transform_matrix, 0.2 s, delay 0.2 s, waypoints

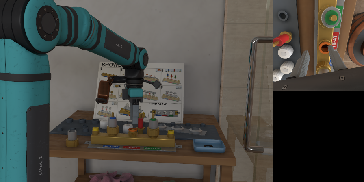R 546 -298 97, 0 0 -100, -100 -2 0, 44. Camera -603 -155 421, 97 -13 -19, -13 -99 1
matrix: 0.023 -1.000 -0.002 0.546 -1.000 -0.023 0.002 -0.298 -0.002 0.002 -1.000 0.097; gripper: 0.044

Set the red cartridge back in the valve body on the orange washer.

matrix: 0.021 -1.000 -0.002 0.629 -1.000 -0.021 0.001 -0.333 -0.001 0.002 -1.000 0.124
